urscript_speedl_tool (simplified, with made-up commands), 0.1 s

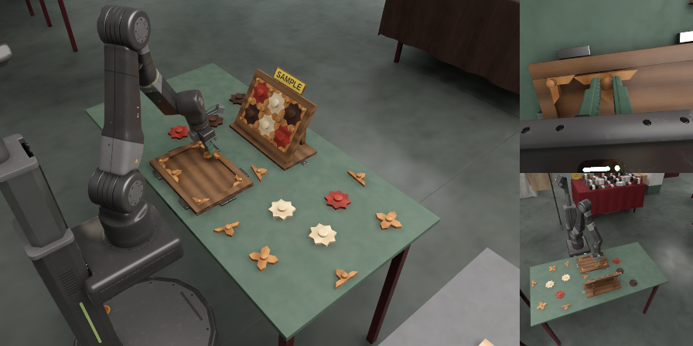R -182 1010 1236, 18 97 13, 59 0 -81, 15. Base. Camera 1061, 0 67 74, 100 0 0

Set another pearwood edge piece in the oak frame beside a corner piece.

speedl(in_tool([-0.017, 0.005, 0.012, 0.00, 0.00, 0.00]), a=5)
rq_move(255)
set_base([0.000, 0.000, 0.00])
